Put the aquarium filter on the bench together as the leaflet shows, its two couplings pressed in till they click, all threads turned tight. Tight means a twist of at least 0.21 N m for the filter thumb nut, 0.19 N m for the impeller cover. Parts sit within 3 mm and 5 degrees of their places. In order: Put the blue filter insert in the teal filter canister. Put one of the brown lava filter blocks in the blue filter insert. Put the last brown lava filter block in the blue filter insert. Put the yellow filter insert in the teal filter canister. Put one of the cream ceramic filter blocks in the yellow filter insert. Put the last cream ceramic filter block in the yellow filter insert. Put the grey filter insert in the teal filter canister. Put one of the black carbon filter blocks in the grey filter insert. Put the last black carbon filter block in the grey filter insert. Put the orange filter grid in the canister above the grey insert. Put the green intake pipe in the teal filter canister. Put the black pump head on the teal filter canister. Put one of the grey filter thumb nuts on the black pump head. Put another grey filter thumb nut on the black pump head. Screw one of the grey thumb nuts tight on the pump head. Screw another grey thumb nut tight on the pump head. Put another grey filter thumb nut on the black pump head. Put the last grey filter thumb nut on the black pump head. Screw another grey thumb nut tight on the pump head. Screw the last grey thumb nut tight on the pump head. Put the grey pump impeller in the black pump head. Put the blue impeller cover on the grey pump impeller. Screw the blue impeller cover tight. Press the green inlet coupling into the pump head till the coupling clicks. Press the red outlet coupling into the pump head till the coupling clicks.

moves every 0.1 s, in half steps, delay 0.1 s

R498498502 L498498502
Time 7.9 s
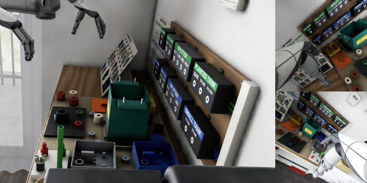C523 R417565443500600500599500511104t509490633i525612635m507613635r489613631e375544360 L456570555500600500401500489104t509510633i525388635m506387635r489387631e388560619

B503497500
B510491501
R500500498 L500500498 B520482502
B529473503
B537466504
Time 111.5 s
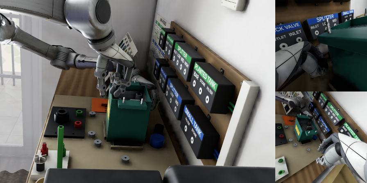C523 R495573418494600495573508568022t515532634i526570635m507570635r489544571e417508342 L530631517513589457408527528030t515473634i526427635m507428635r489457565e421610582

L479428519t501484496
L486414512t501484496r500499498
L492404504t501484496m500507498
L496400502t500484496r500499499
L498402500t500484496r500498499
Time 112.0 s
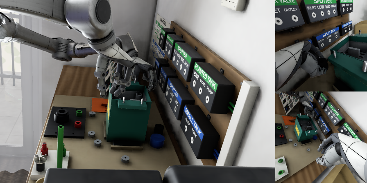C523 R495573418494600495573508568022t515532634i526570635m507570635r489544571e417508342 L526610522513589457408527528030t515473634i526427635m507428635r489455561e421601588

L496402494500502500500t500484496
L479418465500510500500t500484496
L462438433500520500500t500484496
L449462408500528500500t500484496e525480479
L441480394500534500500t500484496
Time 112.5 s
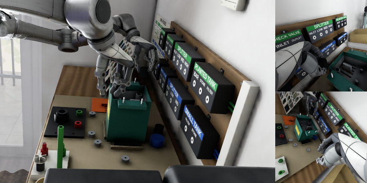C523 R495573418494600495573508568022t515532634i526570635m507570635r489544571e417508342 L522587514509589456410527535030t515473634i526427635m507428635r489453560e428589588

L439488390500534500500t500484496
L441492392500534500500t500484496
L449512406500530502500t500484496
L458536429498522502500t500484496
L475550461498512500500t500484496
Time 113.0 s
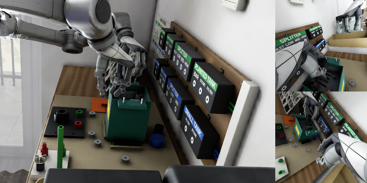C523 R495573418494600495573508568022t515532634i526570635m507570635r489544571e417508342 L506586485496590456425526561030t515473634i526427635m507428635r489453560e435588578

L490552490t500484496m499507498
L498532502t500484496
Lt500484496
Lt500484496
Lt500484496
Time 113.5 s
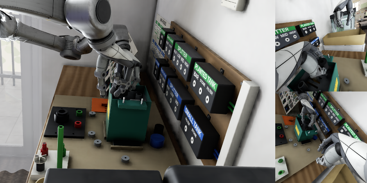C523 R495573418494600495573508568022t515532634i526570635m507570635r489544571e417508342 L504595480493590456428526564030t515473634i526427635m506428635r489453560e434595576

L498504502t500485496
L498524504t500485496
L498544504t499485496
L498550502500502500500t499485496
L498546502t499485497
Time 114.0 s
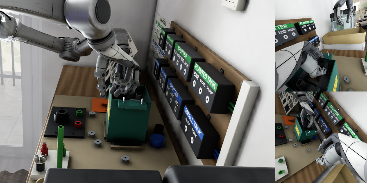C523 R495573418494600495573508568022t515532634i526570635m507570635r489544571e417508342 L504601480493590456428526564030t515473634i526427635m506428635r489453560e432598577

L498530502t499484497
L496514502t499484496
L496506500t499484496
L498506502t499484496
Lt499484496
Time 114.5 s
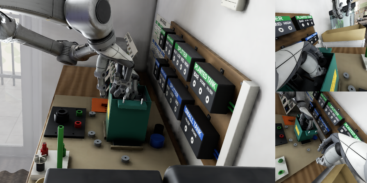C523 R495573418494600495573508568022t515532634i526570635m507570635r489544571e417508342 L504608480493590456428526565029t515473634i526427635m506429635r489453560e430602576

Lt499484496
Lt499484496
Lt499484496
L496500500t498484496
L496506502t498484496
L498514502t498484496
Lt498484496
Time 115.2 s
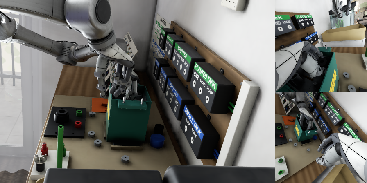C523 R495573418494600495573508568022t515532634i526570635m507570635r489544571e417508342 L504610480493590456428526565029t515473634i526427635m506429635r489453560e430603576

L498502502t498484496
Lt498484496
Lt498484496
Lt498488497i500506498m500505498
Lt499496499i500502499m500502499
Lt500501500i500499500m500499500
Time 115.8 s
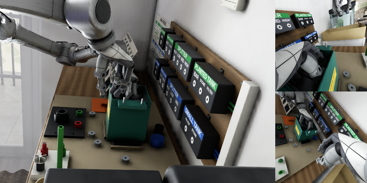C523 R495573418494600495573508568022t515532634i526570635m507570635r489544571e417508342 L504611481493590456428526565030t515474634i526427635m506428635r489453560e429604576

hold
Li500499500m500499500
Lt500501500i500499500m500499500
Lt500503500i500497500m500497500
Lt499506500i500494500m500492500r500501503
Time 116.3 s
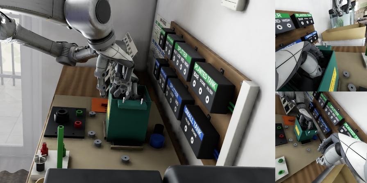C523 R495573418494600495573508568022t515532634i526570635m507570635r489544571e417508342 L504611481493590456428526565034t514476634i526425635m506426635r489453560e429604576

Lt499504500r500503506
Lr500503507
Lr500502507
Lt500499500
L498490502r500500503
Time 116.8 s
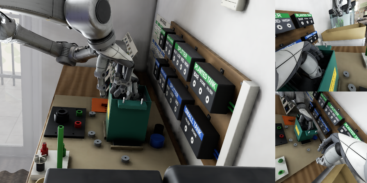C523 R495573418494600495573508568022t515532634i526570635m507570635r489544571e417508342 L504611481493590456428526565045t513480634i526419635m506419635r489457569e429604576

L500460502502500498500
L508430504504504496500
L530418515512516486500
L553424526521528475500
L567450532523534467500
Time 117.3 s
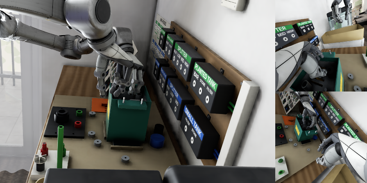C523 R495573418494600495573508568022t515532634i526570635m507570635r489544571e417508342 L509597483496593463436526572044t514479634i526419635m506419635r489457571e434594576

L569480534521536463500
L569498536519538461500
L569506538515538458500
L571518538511536456500
L567536538507534456500
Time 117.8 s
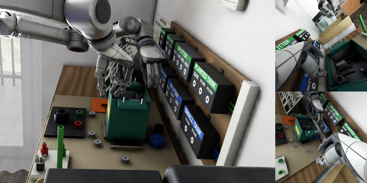C523 R495573418494600495573508568022t515532634i526570635m507570635r489544571e417508342 L530595493520595477476528593044t514479634i526419635m506419635r489457571e443581568

L557562534505530462500
L541586525503522470500
L522594515501512482500
L506596508
L500594502
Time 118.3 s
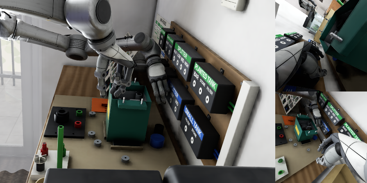C523 R495573418494600495573508568022t515532634i526570635m507570635r489544571e417508342 L543615500539588473503528596044t514479634i526419635m506419635r489457571e444588561

L498588496500500498500
L500568490
L502546486
L500522492
hold
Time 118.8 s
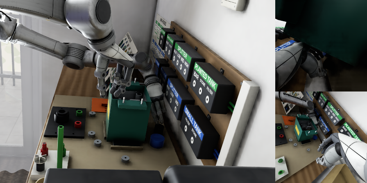C523 R495573418494600495573508568022t515532634i526570635m507570635r489544571e417508342 L544635497539588473504528596044t514479634i526419635m506419635r489457571e443598555

hold
hold
hold
hold
L500506494t500503500i499497500m501498500
L502516488e509492480
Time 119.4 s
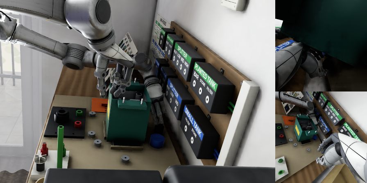C523 R495573418494600495573508568022t515532634i526570635m507570635r489544571e417508342 L544635497540588473504528596044t514479634i526419635m506419635r489457571e443598555

L500520488i500498500
L500520494m500499500
L498522496
L498522498
L496514502
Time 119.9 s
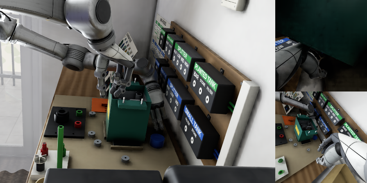C523 R495573418494600495573508568022t515532634i526570635m507570635r489544571e417508342 L545641495540588473504528596049t513482634i526416635m507416635r489457571e444598551

hold
hold
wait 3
Lt501496500i500503500m500503500
Lt501495500i500505500m500505500
Lt501495500m500505500
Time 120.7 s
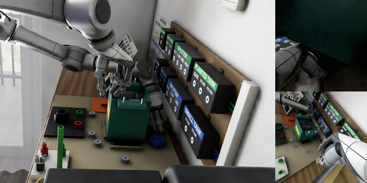C523 R495573418494600495573508568022t515532634i526570635m507570635r489544571e417508342 L545643495540588473504528596048t513481634i526417635m507417635r489457571e444599551

Lt501495500i500504500m500505500
Lt501496500i500504500m500505500
Lt501496500i500504500m500505500
Lt500501500i500504500m499500500
Li500504501m500499500
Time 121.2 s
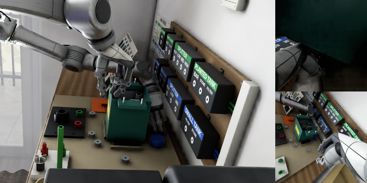C523 R495573418494600495573508568022t515532634i526570635m507570635r489544571e417508342 L545643495540588473504528596035t514475634i526425635m507424636r489457571e444599551

Li500504500
Li500506500
Lt500496499i500503499m500502499
Lt501491499i499503499m500504499r500500498
Lt501491499r500500497
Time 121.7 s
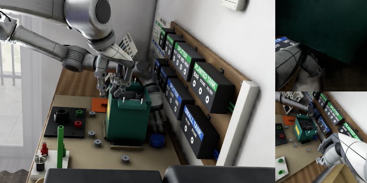C523 R495573418494600495573508568022t515532634i526570635m507570635r489544571e417508342 L545643495540588473504528596033t514477634i526430636m507423635r489457571e444599551

Lt500492499i499503499m500503499r500500497
L496488500t500491498i499504499m500504499r500500497
L498472500t500490498i499505499m500505499r500500497
L496460504t500490498r500500497
L492454506t500488497i500507498m499507498r500499497
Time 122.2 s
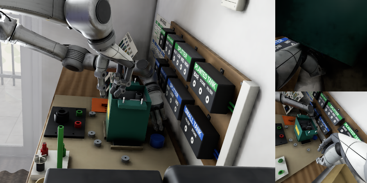C523 R495573418494600495573508568022t515532634i526570635m507570635r489544571e417508342 L545640494540588473504528596030t515474634i525430635m507425635r489457566e444598551

L490450508t500488497r500499497
L490446508t500487497r500499497
L490436506t500487497m500507498
L492420504500500500500t500487497r500499498
L496408502t500486497
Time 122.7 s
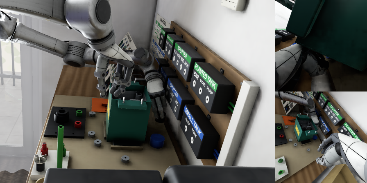C523 R495573418494600495573508568022t515532634i526570635m507570635r489544571e417508342 L543626496540588473504527596029t515474634i526431635m506425635r489455562e443595557

L496404500500498500500t500486497r500498499e514448508
L492404502500488500500t500486497
L482406501500472500500t500486497
L470422499500456500500t500486497i498506499m500507498
L462446497500444500500t500485497i498507499m500508498
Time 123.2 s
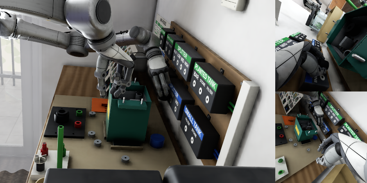C523 R495573418494600495573508568022t515532634i526570635m507570635r489544571e417508342 L542601496542588479493527596029t515474634i526431635m506426635r489453560e444585564

L458466493498440500500t500484496i499507498e479524527
L458480491498438498500t500484496e488536504
L462490493500436498500t500484496e497538484
L464496493500436500500t500484496e505536466
L462496493500436500500t499484496
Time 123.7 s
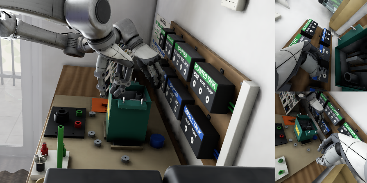C523 R495573418494600495573508568022t515532634i526570635m507570635r489544571e417508342 L532592495547588505442527577029t515474634i526432635m507426635r489453560e439590570

L462498495500434498500t499484496m500508497
L464498497502434498500t499484496
L464498497502434500500t499484496
L464498495502434502500t499484496
L466498495504434502500t499483496
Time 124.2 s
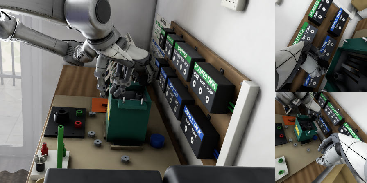C523 R495573418494600495573508568022t515532634i526570635m507570635r489544571e417508342 L523591495539588528411529535029t515474634i526432635m507426635r489453560e444595556

L470498497504446502500t499483496
L480498497504464502500t499484496e513486454
L489490474502484498500t499484496e526408505
L491494484502488500500t499483496e530304557
L487504522502478506500t499483496e516302553
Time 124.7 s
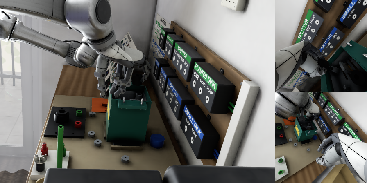C523 R495573418494600495573508568022t515532634i526570635m507570635r489544571e417508342 L516590491524587542405530492029t515474634i526432635m507426635r489453560e450587544

L487502530498474506500t499483496e506396514
L488496510498480502500t499484496e504466488
L488498500498480502500t499484496e505470478
L480500497498464502500t499483496e503408454
L472496499500446502500t499483496e496358426
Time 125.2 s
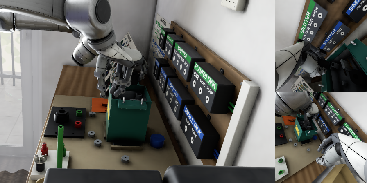C523 R495573418494600495573508568022t515532634i526570635m507570635r489544571e417508342 L512591494513588546408528473029t515474634i526432635m507426635r489453560e452558548

L466492501500436500500t498483496e489368406
L466494501500436500500t498483496e485404405
L472516501500446502500t498483496e491454418
L478534501498458502500t498483496e498490436
L486526502498478500500t498483496e501504464
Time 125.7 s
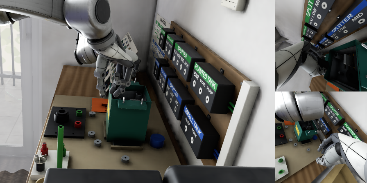C523 R495573418494600495573508568022t515532634i526570635m507570635r489544571e417508342 L504592494487587547435528430028t515474634i526432635m507426635r489453560e450530527

L494508502500494500500t498483496e500504486
Lt498483496
Lt498483496
L498502500t498483496
L500524498t498483496e501504482
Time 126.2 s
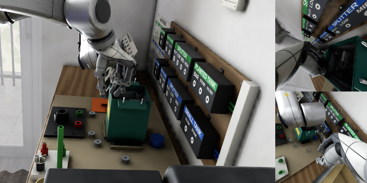C523 R495573418494600495573508568022t515532634i526570635m507570635r489544571e417508342 L502596494483588545442528423028t515474634i526432635m507426635r489453560e450529523

L500548498t498483496e497498468
L500552498t498483496e497502466
L500544498498500500500t498483496e497504472
L498528500t498483496e497500476
L498514502t498483496e497498484
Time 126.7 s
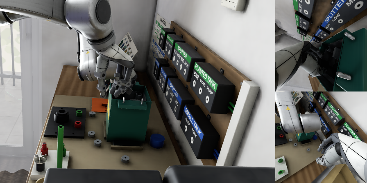C523 R495573418494600495573508568022t515532634i526570635m507570635r489544571e417508342 L503607493482588545442527423028t515474634i526432635m507426635r489453560e449529516

L498506502t498483496e496498486
L498504502t498483496e496498486
Lt497483496e498500490
Lt497483496
L496498502t497483496
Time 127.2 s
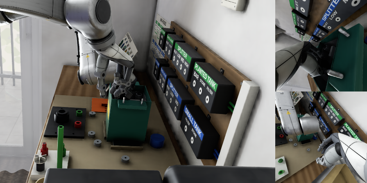C523 R495573418494600495573508568022t515532634i526570635m507570635r489544571e417508342 L503610493482588544442527423028t515474634i526432635m507426635r489453560e448528513

Lt497483496
L498500502t497483496
L498508502t497483496
L496514504t497483496i499506499
L496510504t497483496
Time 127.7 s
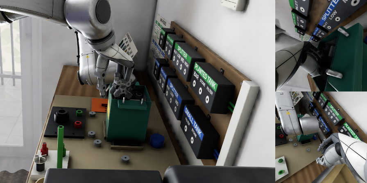C523 R495573418494600495573508568022t515532634i526570635m507570635r489544571e417508342 L503611493482588544442527423028t515474634i526432635m507426635r489453560e448528513

Lt497483496
Lt497483495
Lt497483495
Lt497483495
Lt497484496
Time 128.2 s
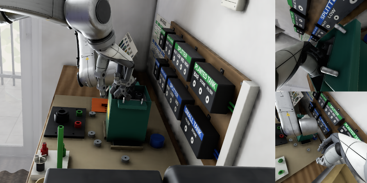C523 R495573418494600495573508568022t515532634i526570635m507570635r489544571e417508342 L503612494482588544442527423028t515473634i526432636m507426635r489453560e449529513

L498498504t497484496
Lt497484496
Lt497484496
Lt496484496
Lt496484496
Lt496484496
Lt498492498i499503499m500504499
Lt500499500i500500501m500501500
Lt500501500i500499500m500499500
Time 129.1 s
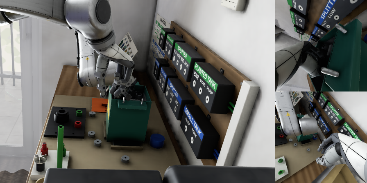C523 R495573418494600495573508568022t515532634i526570635m507570635r489544571e417508342 L503612494482588544442527423029t515474634i526432635m507426635r489453560e449529513

hold
Li500499500m500499500
Lt500501500i500498500m500499500
Lt499504500i500495500m500495500
Lt499505500i500491500m500495500r500502505
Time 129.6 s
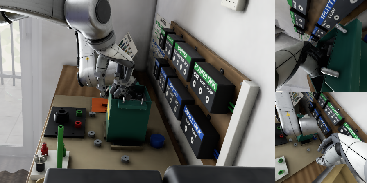C523 R495573418494600495573508568022t515532634i526570635m507570635r489544571e417508342 L503612494482588544442527423033t514476634i526429636m507424635r489453560e449529513

Lt500502500
Lt500499500i499496500m500499500r500501506
Lm500501500r500501506
Lr500501505
Lr500501503
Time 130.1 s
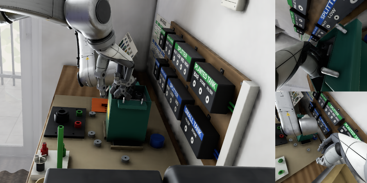C523 R495573418494600495573508568022t515532634i526570635m507570635r489544571e417508342 L503612494482588544442527423042t514479634i526421636m507419635r489455568e449529513

L498496502r500501502
L498478502
L498444502e482458489
L494414508498510498500e468422499
L489394518494524498500e461406537
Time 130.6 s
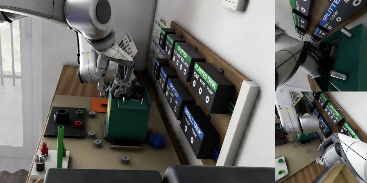C523 R495573418494600495573508568022t515532634i526570635m507570635r489544571e417508342 L503607494482588544442527423041t514478634i525421636m507420635r489457571e447524513

L483404531490542500500
R498498506498500500500 L481438543488558502500e464434623
L480470547486566502500e467462643
L480488549484566503500
R498498500 L479498547484568505500
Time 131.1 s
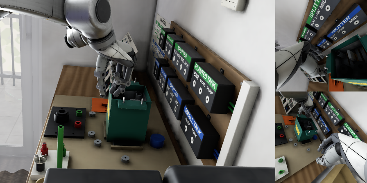C523 R495573418494600494573509568022t515532634i526570635m507570635r489544571e417508342 L500587502502592540415522453041t514478634i525421636m507420635r489457571e435503538

L478504547484568507500
L478508549486568510500
L480508549488568512500e436534634
L482508551488566512500e430532614
L484510552488566514500e431528592
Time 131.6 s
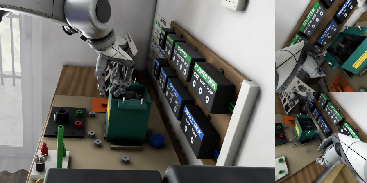C523 R495573418494600494573509568022t515532634i526570635m507570635r489544571e417508342 L495588514515596522402512513041t514478634i525421636m507420635r489457571e420507577

L485510548492564516500
L487508544494560514500
L489506540494556514500
L493506538496550512500e488488500
L495506534498544510500e501532522
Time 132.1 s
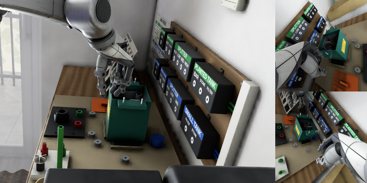C523 R495573418494600494573509568022t515532634i526570635m507570635r489544571e417508342 L491591525510599508425503566041t514478634i525421636m507420635r489457571e405507591

L491514534500546512500e515572540
L487524540504556514500e525586537
L485540542503562516500e535580521
L485566534504556514500e544572505
L489588524504544512500e548564496
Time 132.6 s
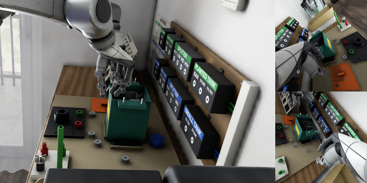C523 R495573418494600494573509568022t515532634i526570635m507570635r489544571e417508342 L488596535503600505465496594041t514478634i525421636m507420635r489457571e407522600

L494598514502524508500e542556493
L498598506502508504500e532550495
L496598502e530548493
R496498500 L496594500500500500500e526546493
L498578500e522538493
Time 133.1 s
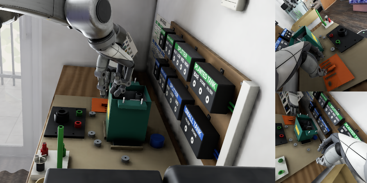C523 R495573418494600494573509568022t515532634i526570635m507570635r489544571e417508342 L487622539498600507486493599041t514478634i525421636m507420635r489457571e416537599

L498556500e518534495
L496528500e508520498
hold
L498498500
hold
